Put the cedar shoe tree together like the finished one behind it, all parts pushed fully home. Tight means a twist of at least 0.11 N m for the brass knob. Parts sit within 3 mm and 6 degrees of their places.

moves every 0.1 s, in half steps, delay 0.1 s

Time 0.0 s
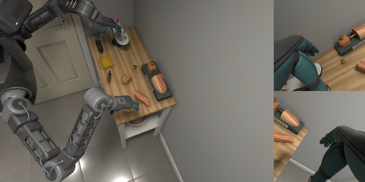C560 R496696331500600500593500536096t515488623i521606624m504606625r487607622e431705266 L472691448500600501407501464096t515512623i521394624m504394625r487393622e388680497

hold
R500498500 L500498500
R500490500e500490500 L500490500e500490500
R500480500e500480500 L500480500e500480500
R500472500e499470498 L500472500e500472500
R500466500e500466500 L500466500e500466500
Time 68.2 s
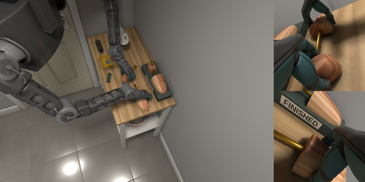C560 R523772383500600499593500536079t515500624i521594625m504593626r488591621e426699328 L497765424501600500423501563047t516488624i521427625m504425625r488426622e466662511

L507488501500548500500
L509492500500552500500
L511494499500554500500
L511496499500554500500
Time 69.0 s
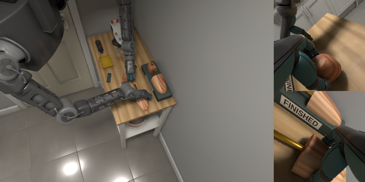C560 R523772383500600499593500536079t515500624i521594625m504593626r488591621e426699328 L501762423502600499488501599047t516488624i521427625m504425625r488426622e485641498

L507500501501546502500e520492463
L505502502501548502500
Ri499481500 L508500498500552500500e514504466
L511498499500554500500e509512473
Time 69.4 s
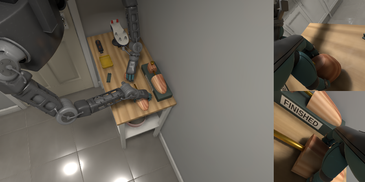C560 R523772383500600499593500536079t515500624i521594625m504593626r488591621e426699328 L503762424502600500524500597047t516488624i521427625m504425625r488426622e491637488

L510500502503554501500e507520474
L509502500503554501500e506522472
L509502500500552500500e503526476
L509504500500550500500e499530480
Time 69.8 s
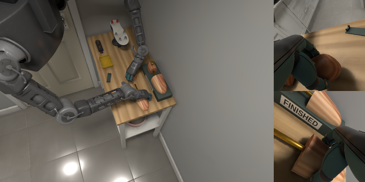C560 R523772383500600499593500536079t515500624i521594625m504593626r488591621e426699328 L505762424501600500561499579047t516488624i521427625m504425625r488426622e493641482

L509506500500546500500e500532478
L506506499500540500500e499530480
L506508499500536500500e497528481
L504512500500528500500e497528481
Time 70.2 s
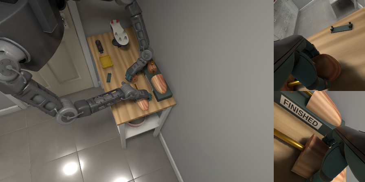C560 R523772382500600499593500536079t515500624i521594625m504593626r488591621e426699328 L507763424501600499585499553047t516488624i521427625m504425625r488426622e492647478

L504514500500520500500e495526487
L503516501502512499500e495524489
L502514499502506499500e495520494
L500508500e498510496
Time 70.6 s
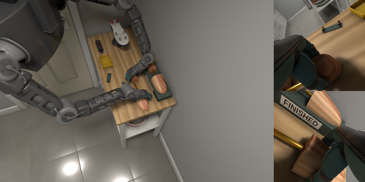C560 R523772383500600499593500536079t515500624i521594625m504593626r488591621e426699328 L508766424501600500592499538047t516488624i521427625m504425625r488426622e491653475

L501502502
hold
hold
hold
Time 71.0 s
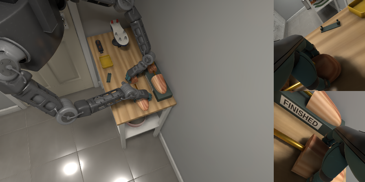C560 R523772383500600499593500536079t515500624i521594625m504593626r488591621e426699328 L508767424501600500593499537047t516488624i521427625m504425625r488426622e491654475

hold
hold
hold
hold
Lt499477496i499513497m501508498r500503499
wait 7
L501500497500502500500
Rr500496500 L502502495500504500500
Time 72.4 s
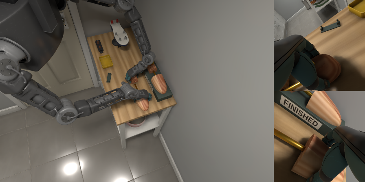C560 R523772383500600499593500536079t515500624i521594625m504593626r488591621e426699328 L508767424501600500593499537047t515488624i521427625m504426625r488426621e491654475

L503504492500504500500
L502504490500506500500
L500502491500506500500
L500502491500506500500
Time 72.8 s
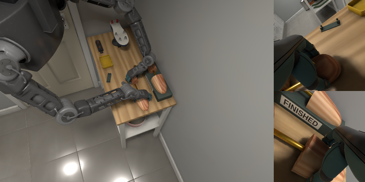C560 R523772383500600499593500536079t515500624i521594625m504593626r487591621e426699328 L508768422501600500594499534047t515488624i521427625m504426625r488426621e491655472

L503504492
L504502489500502500500
L504500491
L504498491
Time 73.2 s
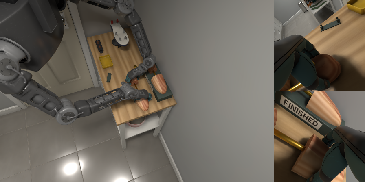C560 R523772383500600499593500536079t515500624i521594625m504593626r487591621e426699328 L508769420501600500595499531047t515488624i521427625m504426625r488426621e491657470

L504498491
R501498502501500502500 L505498488
L505500488
R500500504m501490499 L506500486
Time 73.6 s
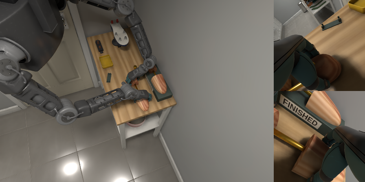C560 R523772382500600499593501536079t514500624i520594625m503594626r487591621e427699328 L509769419501600500595499531047t516488624i521427625m505425625r488426621e491657468

R496502506500500500500t503532498 L506500486
R500500500t504532499 L501498502500500500500
R499498503
hold
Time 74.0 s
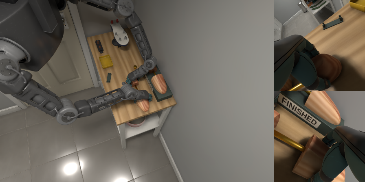C560 R523772381500600499594501535079t514500624i520594625m504593625r487591621e427699328 L509769418501600501595499531047t517488624i521427625m505425625r488427621e491658467

Rm501491500r500496500
hold
hold
hold
hold
hold
Rr500495500
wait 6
Rr501495500 Lt497477496m500509497r500502500
hold
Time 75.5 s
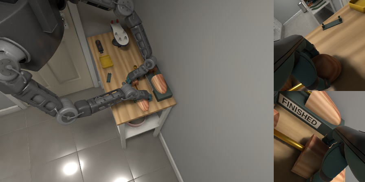C560 R523772382499600499594501535079t515500625i520594625m504593625r487591621e427699328 L509769418501600501595499531047t516488624i521427625m505425625r488427621e491657467

hold
hold
L499498503497500499500
L497498508
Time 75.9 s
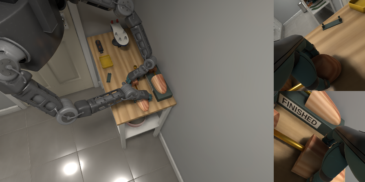C560 R523772382499600499594501535079t515499625i520594625m504593625r487591621e427699328 L509769419501600501595499531047t515488624i521427625m504426625r487426621e491657467

L496498511
Rt501532498m500491499 L496500509
Rt500532498 L498500505t500476496
hold
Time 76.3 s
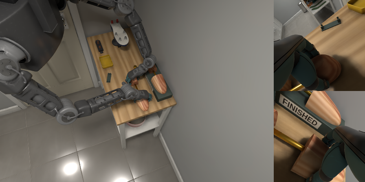C560 R523772382499600499593501535079t516499625i521594625m504593625r488590621e427699328 L508768420501600499595499531047t514488624i521427625m504426625r487426621e491657470

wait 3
Lt501476496
Rt499532499i500481501
hold
hold
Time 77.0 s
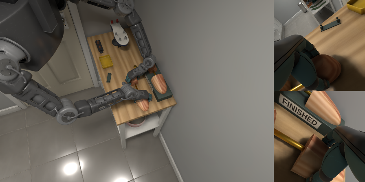C560 R523772382499600499594501535079t516499624i521594625m504593625r488590621e427699328 L508768420501600499595499531047t515488624i521427625m504426625r487426621e491657470

Rt500532498i500482500
hold
hold
hold
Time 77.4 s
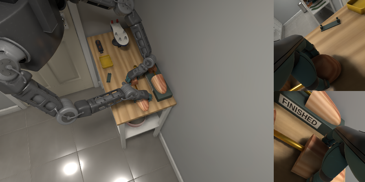C560 R523772382499600499594501535079t515499624i521594625m504593625r488590621e427699328 L508768420501600499595499531047t515488624i521427625m504426625r487426621e491657470

hold
Lt502476496
hold
hold
hold
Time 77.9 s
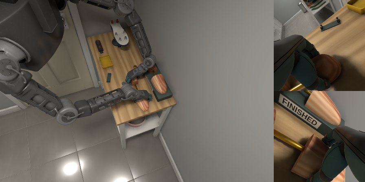C560 R523772382499600499594501535079t515499624i521594625m504593625r488590621e427699328 L508768420501600499595499531047t516488624i521427625m504426625r487426621e491657470

hold
hold
hold
hold
hold
hold
hold
hold
hold
hold
Rm501492500
hold
hold
Rm500491500
hold
Lt499476496
hold
hold
hold
Rt501532499
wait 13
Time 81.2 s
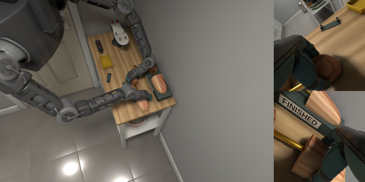C560 R523772382499600499594501535079t515499624i521594625m504593626r488590621e427699328 L508768420501600499595499531047t515488624i521427625m504426625r487426621e491657470

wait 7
Ri499482500
Rt502532498
hold
hold
Rt500532498
hold
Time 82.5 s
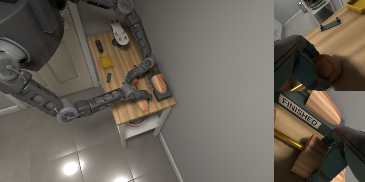C560 R523772382499600499594501535079t516499624i521594625m504593626r488590621e427699328 L508768420501600499595499531047t515488624i521427625m504426625r487426621e491657470

hold
hold
hold
Rt499532499
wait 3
Rt500532498
R502498499 L500500500497498499500
R502496499 L500502500494498496500
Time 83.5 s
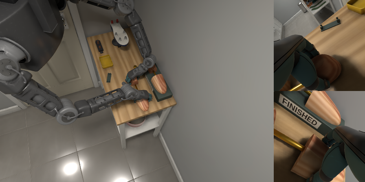C560 R523772382499600499594501535079t515499624i521594625m504593626r488590621e427699328 L508768420501600499595499531047t515488624i521427625m504426625r487426621e491657470

R500496500503500501500 L497504499493498495500
R500496500 L498504496494498496500
L502502495t501476496i500512498m500509497
L504500494
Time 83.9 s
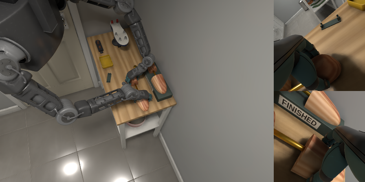C560 R523771382499600500594501535079t515499624i521594625m504593626r488590621e427699327 L508769420504600495595498533047t515488624i521427625m504426625r487426621e491657473

L504500491
R500498500 L504500491
L504500489
L504500489
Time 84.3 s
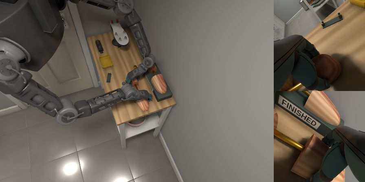C560 R523771382499600500593501535079t515499624i521594625m504593626r488590621e427699327 L509769418504600494594498533047t516488624i521427625m504426625r487426621e491657471

R500502500 L502500490
R500504500 L503500492
R500504500 L504500491
R500504500 L504500491
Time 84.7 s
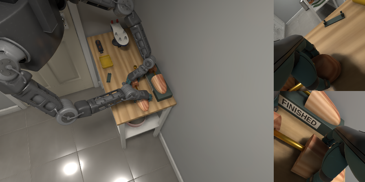C560 R523772382499600500593501535079t515499624i521594625m504593626r488590621e427699327 L509769416504600495594498533047t516488624i521427626m504426625r487426621e491658469

R500504500 L504500489
R501504502 L504502491
L504500491499500498500
L504500491
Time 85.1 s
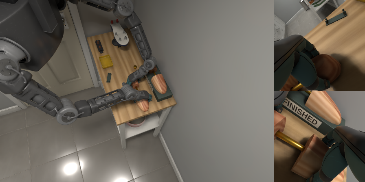C560 R523773382499600500594501535079t515499624i521594625m504593626r488590621e427699328 L510770414504600494594498533047t516488624i521427626m504426625r487426621e491659467

hold
hold
Ri500482501
hold
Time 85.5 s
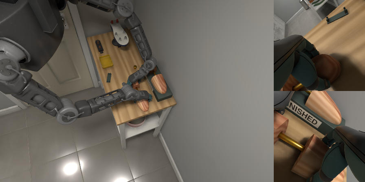C560 R523773382499600500593501535079t515499624i521594625m504593626r488590621e427699328 L511770413504600494594498533047t516488624i521427625m504426625r487426621e491659466

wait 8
Lt499476496
hold
hold
hold
Rr500495501
hold
Rt499527500i500484501m500493500r500496500 Lt499480497i499511498m500508498
Rt500511501i500494501m500497500r500498500 Lt500491499i500504499m500503499r500501500
Rt500499500i500501500m500501500r500501500 Lt500501500i500499500m500499500r500499500
Rt500497500i500503500m500503500r500503500 Lt500503500i500497500m500497500r500497500
Rt500496500i500505500m500505500r500505500 Lt500504500i500495500m500495500r500495500
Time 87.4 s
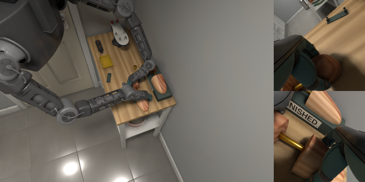C560 R523773382499600500594501535082t515498624i521595626m504594626r487591622e427699328 L511770413504600494594498533049t516489624i521426625m504425625r487426621e491659466

Rt501491499i500510499m500511500r500513500 Lt500510500i500485500m500487500r500486500
Ri500506499r500512500 Lt499506500i500488500m500489500
Rt500496499i500504499 Lt499501500
Ri500501500
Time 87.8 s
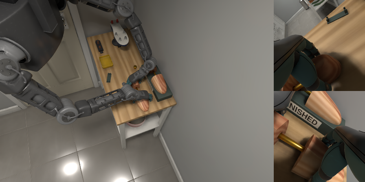C560 R523773382499600500593501535096t515489623i521604625m504604626r487604622e427699328 L511770413504600494594498533069t516498625i521413626m504414625r487414622e491659466

hold
Lt500499500
L500492500t500499500
L500482500
